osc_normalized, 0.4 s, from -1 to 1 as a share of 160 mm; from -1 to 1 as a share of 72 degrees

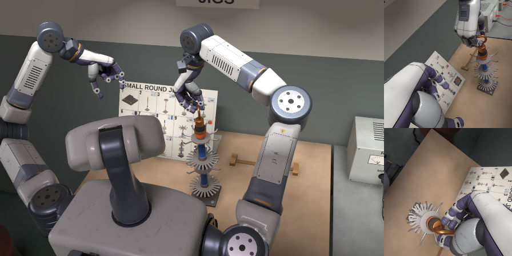R 516 8 404, -4 -42 -90, 7 90 -43, 15, tips 14 31 125, 21 61 125, 4 61 125, -12 61 121, -28 64 110. L 457 253 479, -15 -21 -97, -80 60 0, 36, tips 15 -12 125, 15 -82 125, 7 -44 74, -10 -41 66, -21 -39 60. Base. Camera -361 -301 1075, 73 27 -63, 29 -95 -8

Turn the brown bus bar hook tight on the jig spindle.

[0.021, 0.003, 0.000, -0.002, -0.004, -0.621, 0.71, 0.006, 0.002, -0.005, 0.000, 0.000, 0.000, 0.008, -0.001, 0.005, 0.000, 0.000, 0.000, 0.000, 0.000, 0.000, 0.000, 0.000, 0.000, 0.000, 0.000, 0.000, 0.24, 0.000, 0.000, 0.000, 0.000, 0.000, 0.000, 0.000, 0.000, 0.000, 0.000, 0.000, 0.000, 0.000, 0.000, 0.000, 0.000, 0.000, 0.000]
